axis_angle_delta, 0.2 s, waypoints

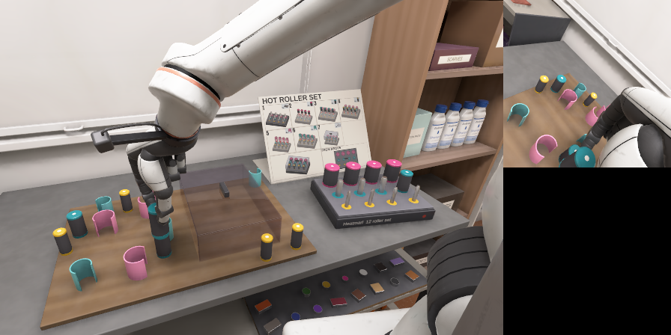R 375 395 193, -1 1 -100, 86 51 0, 15, tips 22 41 176, 22 91 178, 9 64 89, -14 60 80, -31 59 72. Base. Camera -115 283 540, 87 -12 -47, -13 -99 2

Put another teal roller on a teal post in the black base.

position: 4.2 -11.3 0.1; rotation: -0.85 -0.05 -0.53 0.6; gripper: 0.1; thumb: 0.1 1.4 -0.4; index: 0.2 -1.3 -0.3; middle: 0.0 -0.1 0.0; ring: 0.0 0.0 0.0; little: 0.1 0.0 0.0
base: 0.0 0.0 0.0
